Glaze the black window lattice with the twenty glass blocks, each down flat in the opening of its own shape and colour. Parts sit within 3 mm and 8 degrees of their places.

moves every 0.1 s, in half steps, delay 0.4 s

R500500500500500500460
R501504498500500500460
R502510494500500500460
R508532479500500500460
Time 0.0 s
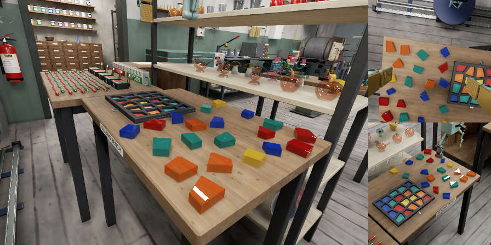C522 R488483378500600500440500580176e405320349

R517558461500498500460
R526588441500498500460
R530606427500498500460
R532618420501496498460
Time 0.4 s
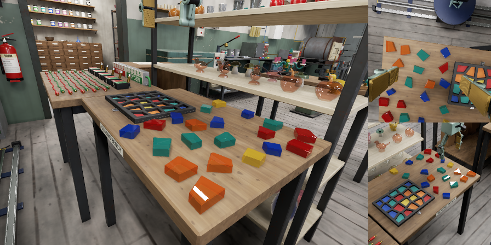C522 R489488375500600500439500579132e407321349

R532624418499496498472
R531620421
R529614429499498496500
R524600440499496496500
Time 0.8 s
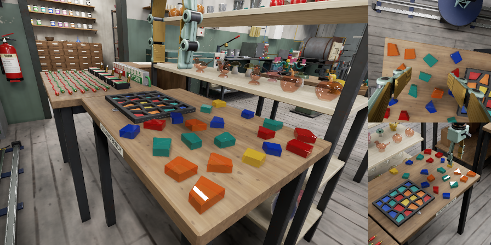C522 R495508361499600501438499578082e424331345

R518584455
R512562472
R506542485
R503522495
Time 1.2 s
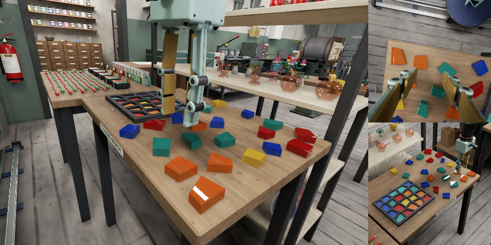C522 R500533346499600501436498577068e444345338

R500508500
hold
hold
R500502500
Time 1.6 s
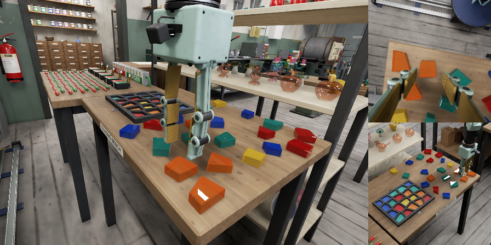C522 R502543342499600501436499577068e451352336

R500516500
R502532501
R502536501
R500528500500500500495
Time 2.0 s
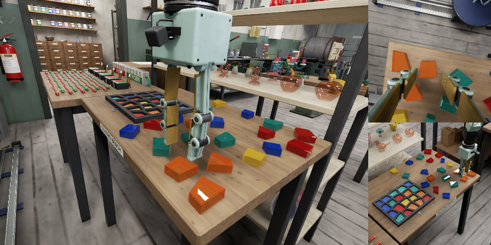C522 R502543342500600500436500577068e451352337

R500518500
R502512501
R500504500
hold
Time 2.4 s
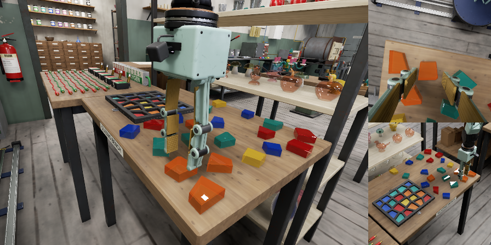C522 R502549342500600500436500577068e455357337

hold
R500500500500500500485
hold
hold
hold
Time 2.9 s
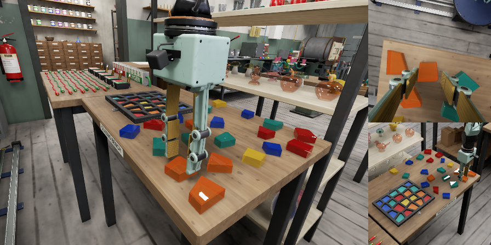C522 R502551342500600500436500577063e456358337

R500502500500502500493
hold
R500504500498500499500
hold
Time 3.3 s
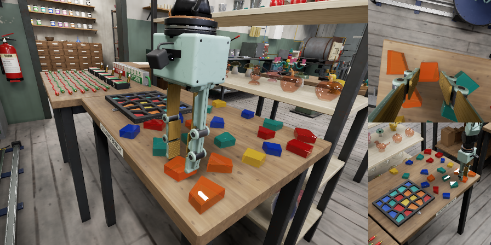C522 R502551342500600500436500577053e456358337

hold
R498482501
R498460501
R496448507500496500500
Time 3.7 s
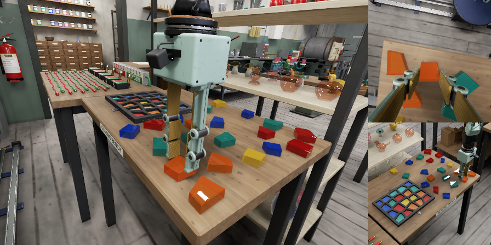C522 R502551342500600500436500577053e456358337

R497460512
R498480508
R499496502500498500500
hold
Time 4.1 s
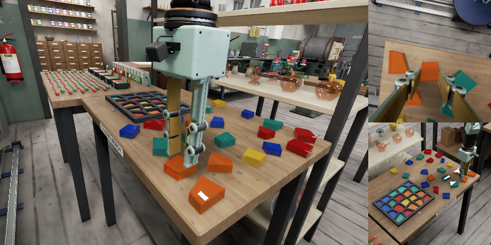C522 R502545342501600500436500577047e451353337

R500500500
R500500500500500500521
R500504500500502500500
R499510498499504502500
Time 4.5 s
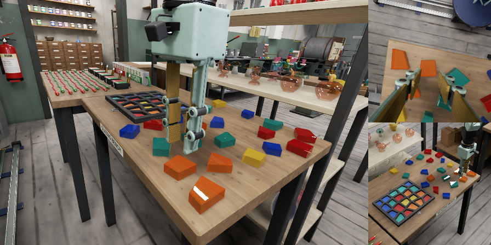C522 R502541344501600500434500575047e450351338

R499510498
hold
hold
hold
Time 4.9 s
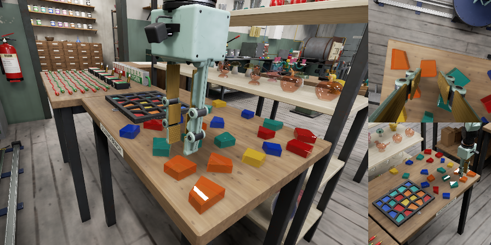C522 R502543344500600500435500576063e450352338

hold
hold
R500516500
R500532500501502498500
R502536501
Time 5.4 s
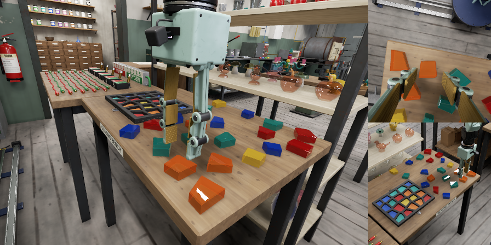C522 R501543343500600500435500576068e451352338

R500528500500500500495
R500520500
R500514500
hold
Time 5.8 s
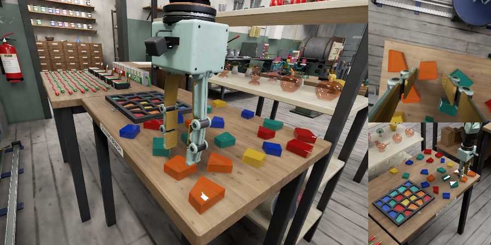C522 R502549344500600500436500577068e454356338

hold
hold
R500500500500500500485
hold
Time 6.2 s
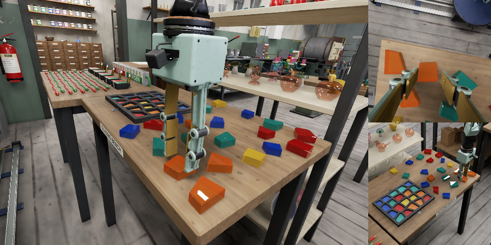C522 R502551344500600500436500577063e456358338

hold
hold
R499502502500500500493
hold
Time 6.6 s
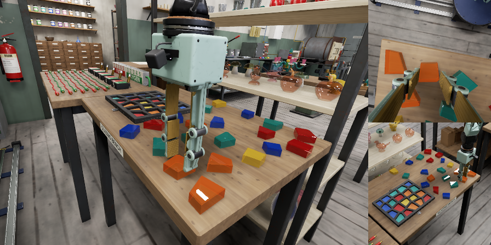C522 R502551343500600500436500577054e456358338

hold
hold
hold
R500500500500500500500
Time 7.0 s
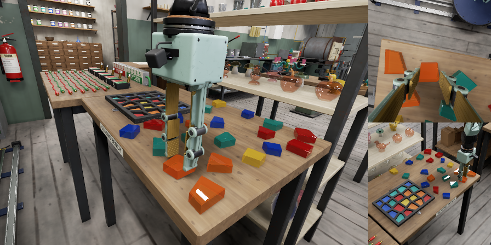C522 R502550344500600501436499577052e456358338

hold
hold
hold
hold
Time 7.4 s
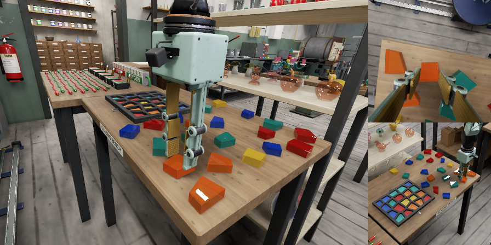C522 R502550344499600501436499577047e455357338

R500500500500500500521
hold
hold
hold
hold
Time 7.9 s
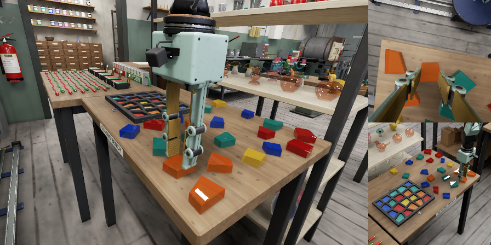C522 R502550344500600501436499577047e456357338

hold
R500496500
R500482500499500498500
R500466500
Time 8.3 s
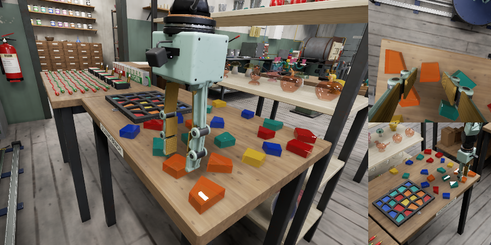C522 R502550344500600501436499577068e456357338

R498452499
R500452500
R500468500
hold
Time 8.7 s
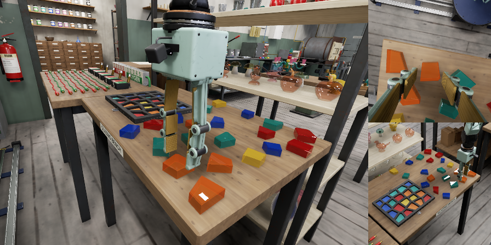C522 R502546344501600500436500577068e453354338

hold
hold
R499502502
R499506504
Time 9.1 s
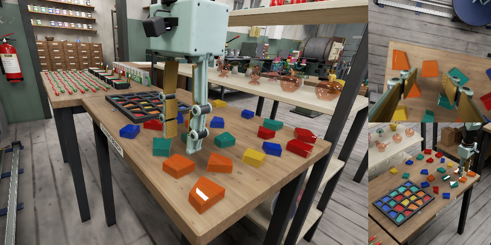C522 R501540344501600500436500577068e448350337

R497510505
R497510505500498500500
R497510505
R497510503
hold
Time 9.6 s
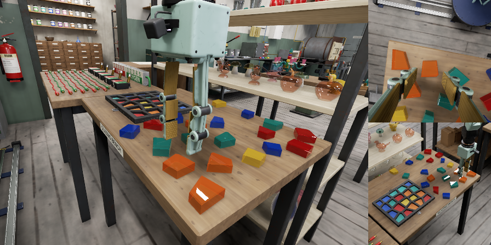C522 R501541344501600500436500577068e449350338

hold
hold
R502516501
R502532501
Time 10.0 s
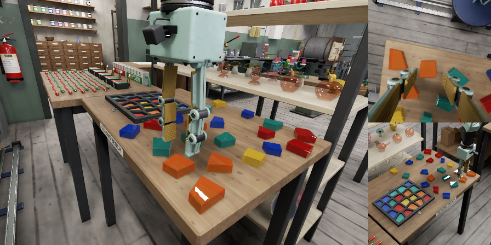C522 R501543345501600500435500576068e450352339

R500538500
R501528498500500500495
R500520500
R500512500
